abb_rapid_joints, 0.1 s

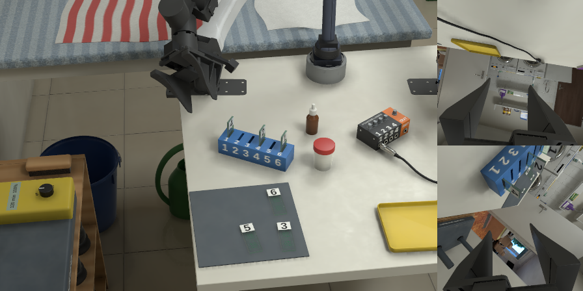R joints -26 -67 161 26 63 31, 277 -298 111, 89 7 -45, 26 72 64, 75. L joints 0 -42 154 5 88 -1, 351 294 117, 89 -3 -45, 4 100 0, 75. Camera 1563 -203 1031, -78 -4 -63, -3 100 -2
T_ROB_R: MoveAbsJ [-26.4,-66.5,160.7,26.1,62.6,30.8], vmax, fine, tool0;
T_ROB_R: g_MoveTo 75.0;
T_ROB_L: MoveAbsJ [0.4,-42.4,154.0,5.0,88.4,-1.0], vmax, fine, tool0;
T_ROB_L: g_MoveTo 75.0;

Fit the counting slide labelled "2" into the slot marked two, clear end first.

T_ROB_R: MoveAbsJ [-25.4,-66.3,160.6,26.3,63.7,30.9], vmax, fine, tool0;
